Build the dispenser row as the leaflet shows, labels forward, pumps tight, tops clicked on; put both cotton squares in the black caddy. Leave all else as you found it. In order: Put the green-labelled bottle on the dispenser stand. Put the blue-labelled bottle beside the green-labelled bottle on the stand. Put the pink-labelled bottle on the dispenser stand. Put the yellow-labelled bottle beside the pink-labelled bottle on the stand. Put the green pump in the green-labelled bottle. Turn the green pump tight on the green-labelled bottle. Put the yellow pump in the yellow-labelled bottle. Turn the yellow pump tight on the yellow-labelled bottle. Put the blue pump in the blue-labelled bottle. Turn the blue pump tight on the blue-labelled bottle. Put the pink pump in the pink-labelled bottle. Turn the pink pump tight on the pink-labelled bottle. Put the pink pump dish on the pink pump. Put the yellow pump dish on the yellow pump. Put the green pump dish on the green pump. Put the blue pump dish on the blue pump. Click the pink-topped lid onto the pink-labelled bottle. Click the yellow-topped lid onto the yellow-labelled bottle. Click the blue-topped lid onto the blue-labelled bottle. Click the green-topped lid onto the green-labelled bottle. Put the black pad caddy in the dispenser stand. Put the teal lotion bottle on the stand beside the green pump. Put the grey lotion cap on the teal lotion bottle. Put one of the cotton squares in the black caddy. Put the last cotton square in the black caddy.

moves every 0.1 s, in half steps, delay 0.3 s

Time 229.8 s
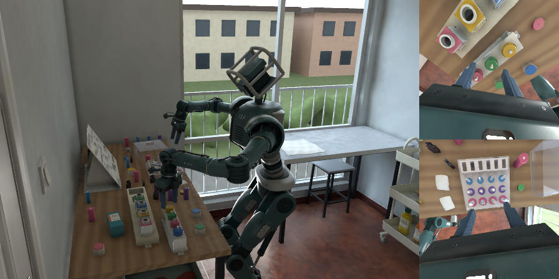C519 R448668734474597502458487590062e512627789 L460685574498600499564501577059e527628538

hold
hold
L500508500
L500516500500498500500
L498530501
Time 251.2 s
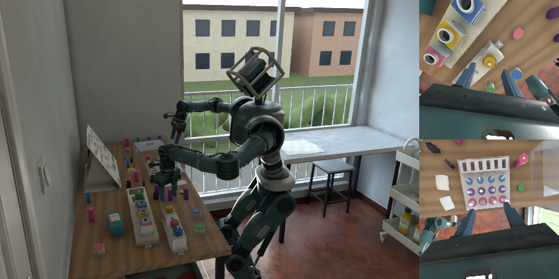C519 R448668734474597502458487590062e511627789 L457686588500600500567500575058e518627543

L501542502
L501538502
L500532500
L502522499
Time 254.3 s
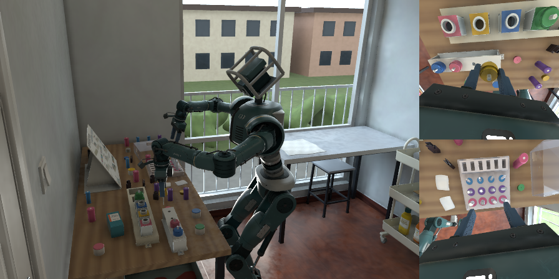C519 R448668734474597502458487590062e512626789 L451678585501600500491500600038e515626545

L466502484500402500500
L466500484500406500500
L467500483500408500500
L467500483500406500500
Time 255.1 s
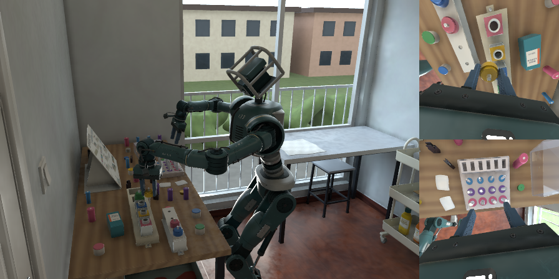C519 R448668734474597502458487590062e512626789 L437676578500600501400500505038e508625551

L485502491500456500500
L492504495500478500500
L497504499
hold
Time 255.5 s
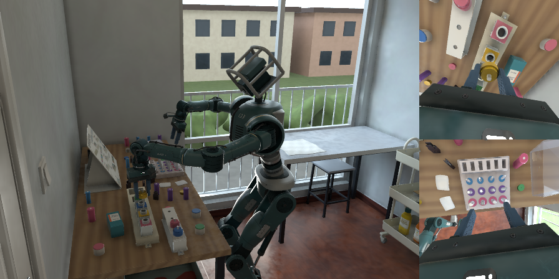C519 R448668734474597502458487590062e512626789 L431676575500600500413500451038e504624555

L500502500500500500500
hold
hold
hold
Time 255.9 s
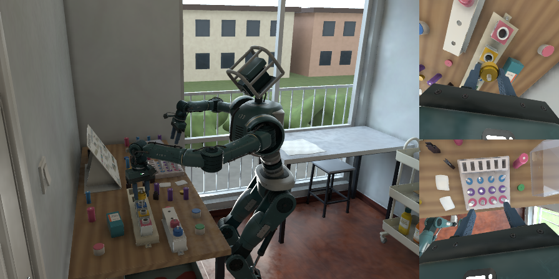C519 R448668734474597502458487590062e512626789 L430677575500600500416500446038e503625556

L503504501
L504508500
L505516497
L505524497
L503532498
L502536499
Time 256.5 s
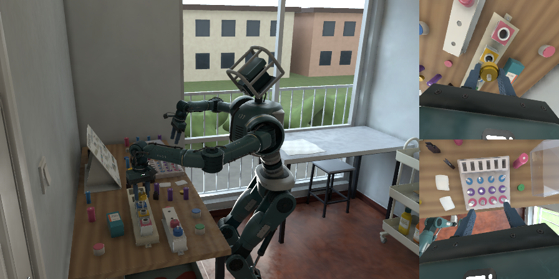C519 R448668734474597502458487590062e512626789 L431678575500600500416500446038e504625555

L500528500
L500518500
L500510500
L500506500
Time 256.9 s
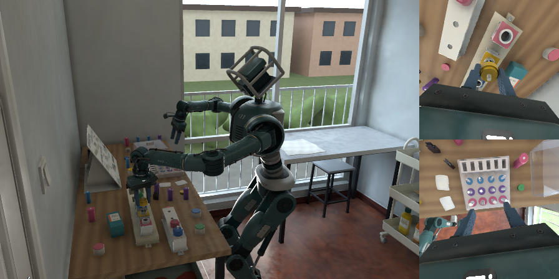C519 R448668734474597502458487590062e512626789 L432685575500600500416500446038e505628555

hold
L500502500
hold
hold
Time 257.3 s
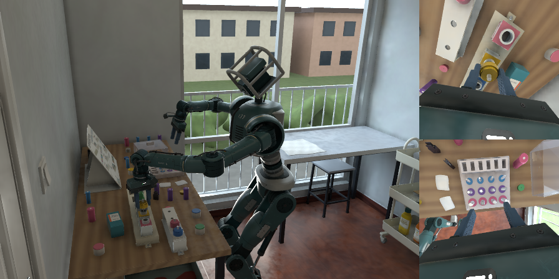C519 R448668734474597502458487590062e512626789 L432687575500600500416500446038e505630555

hold
L500502500
L498504501
L498510501
L500516500
L500520500
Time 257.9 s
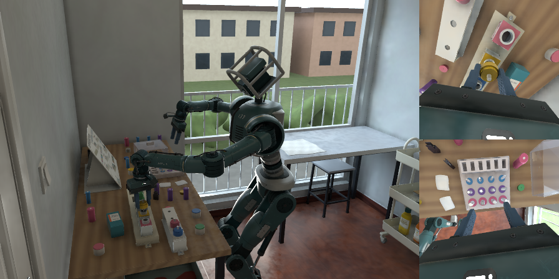C519 R448668734474597502458487590062e512626789 L432688575500600500416500446038e505630555

L500520500
L500520500
L500516500
L500512500
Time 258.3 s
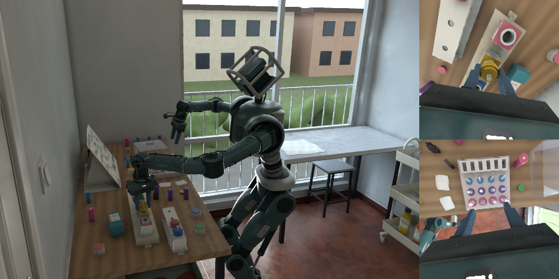C519 R448668734474597502458487590062e512626789 L432691575500600500416500446038e504631556

L500506500498504501500
L500504500500526500500
L500504500500554500500
L500504500500580500500e496494500
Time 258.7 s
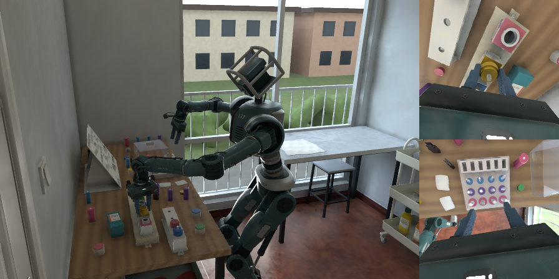C519 R448668734474597502458487590062e512626789 L432694575500600500416500446038e504633556

L502504499500598500500
L502504499500608500500
L500504500500610500500
L500504500499610498500e499494503
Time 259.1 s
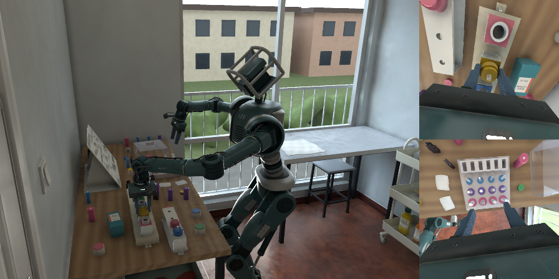C519 R448668734474597502458487590062e512626789 L431694575499600500404499471038e504632556

L500504500500608500500
L502504499500608500500
L502504499500610500500
L502504499500610500500e497492499
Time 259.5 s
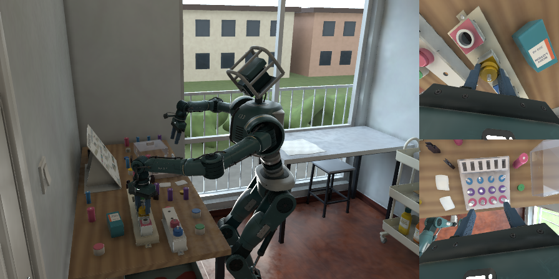C519 R448668734474597502458487590062e512626789 L431694575499600500418500557038e504631556

L502504499500608500500
L502504499500608500500
L502504499500608500500
L502504499500608500500
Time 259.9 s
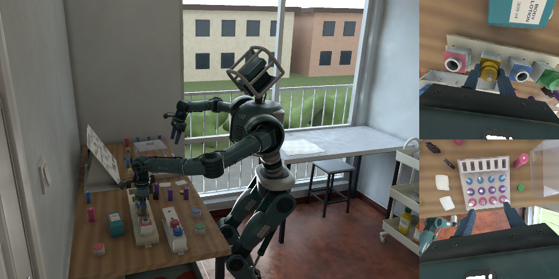C519 R448668734474597502458487590062e512626789 L431694575500600500485500599038e504631556

L502504499500608500500
L502504499500608500500e502496499
L502504499500608500500
L502504499500608500500
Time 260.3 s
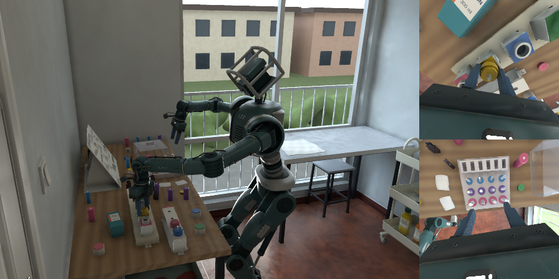C519 R448668734474597502458487590062e512626789 L431694575500600500561500579038e504631556

L500504500500608500500e500496500
L500504500500610500500
L500504500500608500500
L502504499502608499500
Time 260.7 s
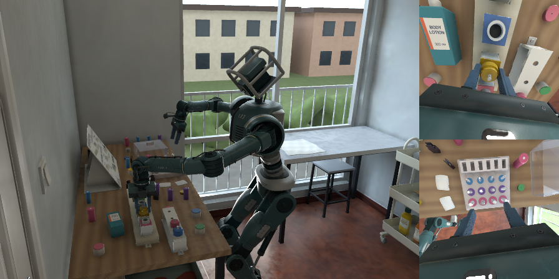C519 R448668734474597502458487590062e512626789 L431694575500600500599500511038e504630556

L502504499502604499500e500496500
L502504499500590500500
L502504499500570500500
L502504499502538499500
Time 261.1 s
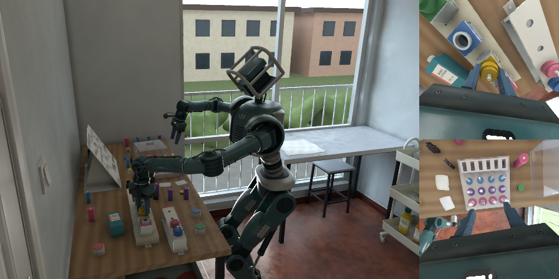C519 R448668734474597502458487590062e512626789 L431695575500600500582500443038e504630556

L500504500502514499500
hold
hold
L502504499502498499510
